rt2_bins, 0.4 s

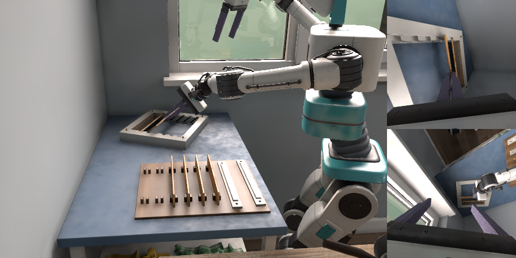R 481 -181 388, 33 -8 -94, 26 97 0, 128. L 675 -23 72, 76 -5 -64, 64 -1 77, 5. Base. Camera 153 1257 572, 28 -88 -38, -95 -31 0

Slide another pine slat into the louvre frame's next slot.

0 128 128 128 128 128 128 0 134 130 121 128 128 130 255 128 128 128
